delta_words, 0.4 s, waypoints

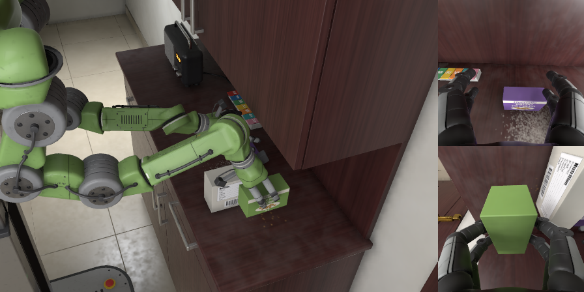R 141 909 838, 40 90 16, -38 0 93, 53, tips 18 -35 146, 18 33 146, -18 34 146, -18 -35 146. L 106 940 1120, 84 42 34, 37 0 -93, 122, tips 18 69 147, 18 -69 147, -18 -69 147, -18 69 146. Camera 1942, 2 67 74, 100 -3 0

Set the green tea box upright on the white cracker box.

R left 43 up 35 away 60 tipaway 0 close 15t500516497i500477494m500477494r500524494 L down 1 tipaway 0 open 1i500500500m500501500r500500500
